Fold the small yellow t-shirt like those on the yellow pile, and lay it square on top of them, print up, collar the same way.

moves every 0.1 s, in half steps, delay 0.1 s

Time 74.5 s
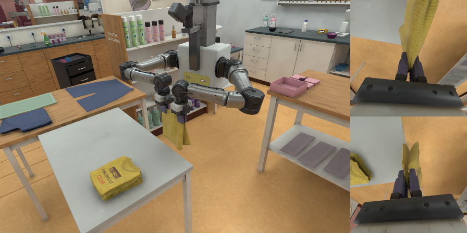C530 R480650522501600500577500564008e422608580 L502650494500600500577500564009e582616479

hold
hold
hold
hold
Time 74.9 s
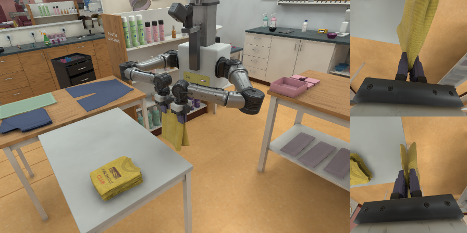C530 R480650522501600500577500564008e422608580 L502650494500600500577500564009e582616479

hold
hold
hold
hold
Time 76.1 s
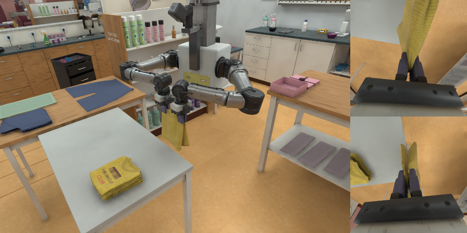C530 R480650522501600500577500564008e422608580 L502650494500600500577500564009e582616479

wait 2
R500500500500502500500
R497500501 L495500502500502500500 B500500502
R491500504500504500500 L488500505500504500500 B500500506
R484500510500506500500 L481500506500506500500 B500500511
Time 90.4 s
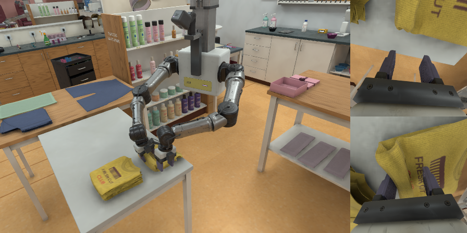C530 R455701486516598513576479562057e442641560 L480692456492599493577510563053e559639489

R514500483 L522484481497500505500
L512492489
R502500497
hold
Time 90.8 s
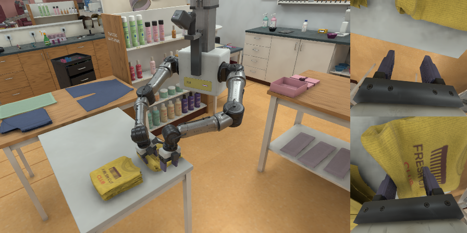C530 R458701482516598513576480562057e449641557 L485689452489599491576514563057e565638488

hold
hold
hold
hold
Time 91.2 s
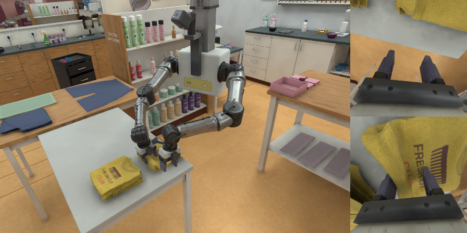C530 R457701482516598513576480562057e449641557 L484689452489599491576514563057e564638488

R498500499499500502491
R497498498498500503482
R496498495
R495498497496500502473
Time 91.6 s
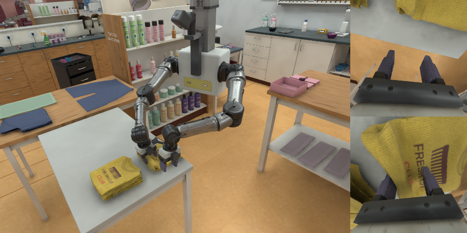C530 R457700482514598512576481562053e449640557 L484689452489599491576514563057e564638488

R496498495496500502500
R495498497497500505481
R496500495
R498500496498500503497
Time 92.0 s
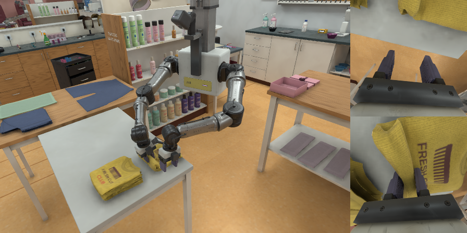C530 R456700481513599510576484562022e448640557 L484689452489599491576514563057e564638488

R498500499499500502490
R497500501499500502500
R498500499500500500509
R500500500500500500494
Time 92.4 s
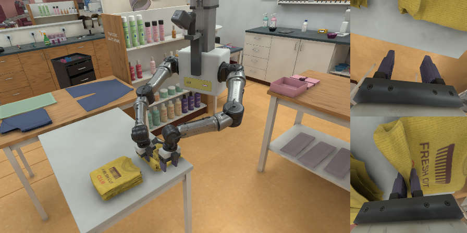C530 R456700481511599509577486563011e448640557 L484689452489599491576514563057e564638488

R502500501500500500494
R500500500500500500493
R500500500500500500493
hold
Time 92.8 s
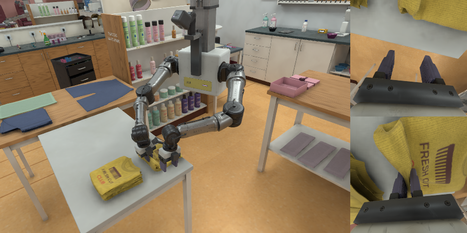C530 R456700481511599509577486563007e448640557 L484689452489599491576514563057e564638488

R500500500500500500495
hold
hold
hold
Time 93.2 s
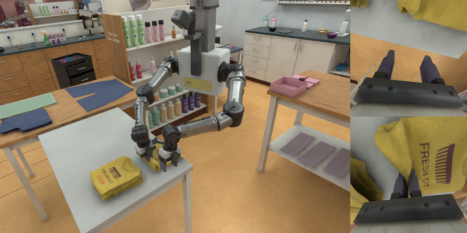C530 R456700481511599509577486563008e448640557 L484689452489599491576514563057e564638488

hold
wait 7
R497500501
R496500502 B500500502
R495500504 B500500503
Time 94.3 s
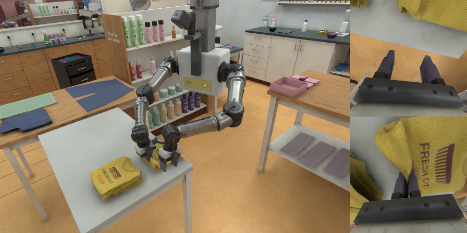C530 R456700481511599509577486563006e448640557 L484689452489599491576514563057e565638488

R494500506500502500500 B500500504
R492500504 B500500504
R489500505500502500500 B500500505
R488500507500502500500 B500500506
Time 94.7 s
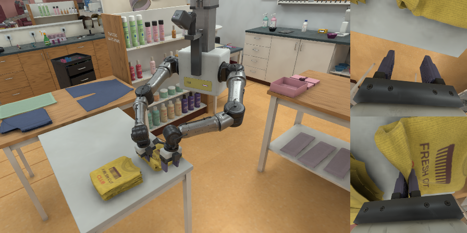C530 R456700481511599509577486563006e447640557 L486689452489599491576514564057e566638488

R487500508e480494508 B500500506
R486500510500504500500e479494510 B500500507
R483500510e478496511 B500500508
R482500512500504500500e477500516 B500500510
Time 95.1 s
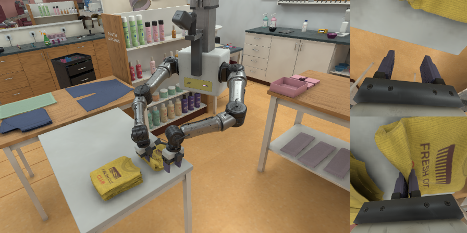C530 R456700481511599509577486563006e444639557 L489689451489599491575514565057e568638488

R482500512500504500500e477498515 B500500510
R478498514500506500500e474498516 B500500511
R477500515 B500500511
R475500516500504500500 B500500512
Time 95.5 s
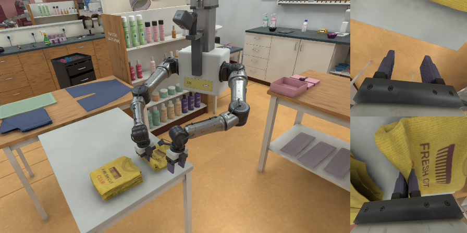C530 R455700481511599509577486562006e441639557 L494689449490599491573514567057e572638489

R475500516500506500500 B500500513
R474500518500506500500 B500500514
R474500517500506500500 B500500515
R469502519500506500500 B500500515
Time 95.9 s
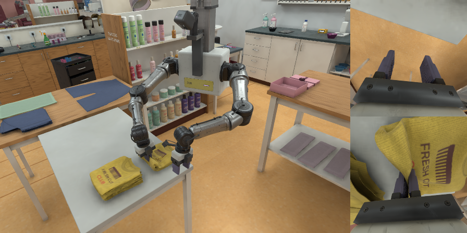C530 R455700481511599509577486562006e437639557 L500689448490599490570514570057e577638491

R468502520500506500500 B500500516
R466500521500506500500 B500500517
R468498522500508500500 B500500518
R466500523500508500500 B500500518
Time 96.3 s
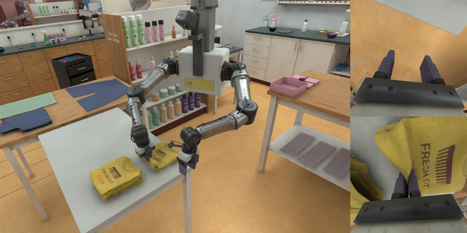C530 R455700481511599509577486562006e433640556 L508689446490599490567514573057e582638492

R464500524500508500500 B500500519
R461500524500508500500 B500500519
R462500525500508500500e464492526 B500500520
R461500526500508500500 B500500520
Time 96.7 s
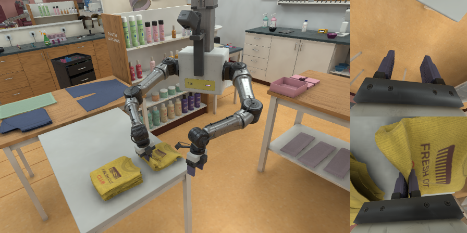C530 R455700481511599509577486562006e429640555 L517689444491599489563514577057e589638495

R460498525500508500500 B500500521
R460500527500508500500 B500500521
R458500528500508500500 B500500522
R456500529500510500500 B500500523
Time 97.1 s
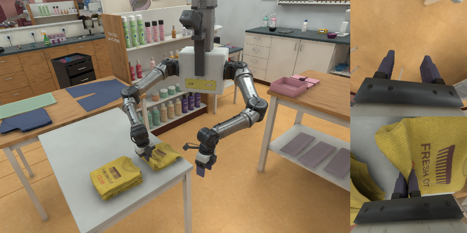C530 R455700481511599509577486562006e425639554 L527689443491599489558514580057e596638498

R454500529500510500500 B500500523
R456500529500508500500 B500500523
R456500531500510500500 B500500524
R454500532500510500500 B500500525
